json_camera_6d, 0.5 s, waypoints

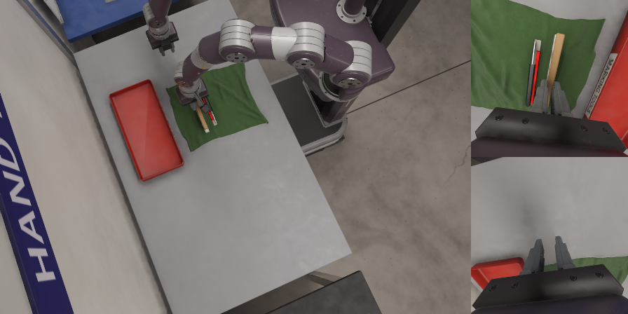R -242 -380 1516, 0 23 97, 92 -38 8, 25. L -136 -182 1489, 5 29 96, -92 38 -7, 12. Base. Camera 1462, -1 -22 -98
{"right": {"position": [-0.242, -0.380, 1.516], "rotation": [-0.386, -0.898, 0.212, 0.922, -0.377, 0.084], "gripper": 0.025}, "left": {"position": [-0.136, -0.182, 1.489], "rotation": [0.385, 0.878, -0.283, -0.922, 0.382, -0.068], "gripper": 0.012}, "base": [0.000, 0.000, 0.000]}

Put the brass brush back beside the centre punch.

{"right": {"position": [-0.242, -0.380, 1.516], "rotation": [-0.386, -0.898, 0.211, 0.922, -0.377, 0.084], "gripper": 0.025}, "left": {"position": [-0.136, -0.180, 1.501], "rotation": [0.385, 0.879, -0.282, -0.922, 0.382, -0.070], "gripper": 0.000}, "base": [0.000, 0.000, 0.000]}
